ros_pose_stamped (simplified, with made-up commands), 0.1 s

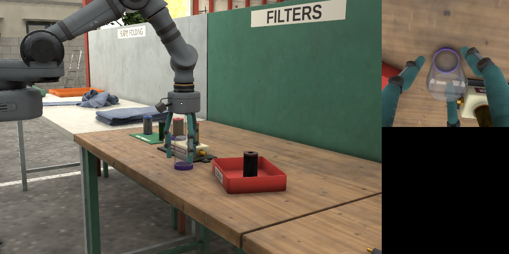R 543 -200 43, 0 0 -100, -77 64 0, 81. Camera -85 -1258 357, 52 84 -18, 85 -53 0
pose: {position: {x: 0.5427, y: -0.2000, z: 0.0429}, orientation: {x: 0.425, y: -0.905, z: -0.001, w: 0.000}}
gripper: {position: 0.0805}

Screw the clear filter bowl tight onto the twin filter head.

pose: {position: {x: 0.5428, y: -0.1999, z: 0.0429}, orientation: {x: 0.441, y: -0.898, z: -0.001, w: 0.000}}
gripper: {position: 0.0464}
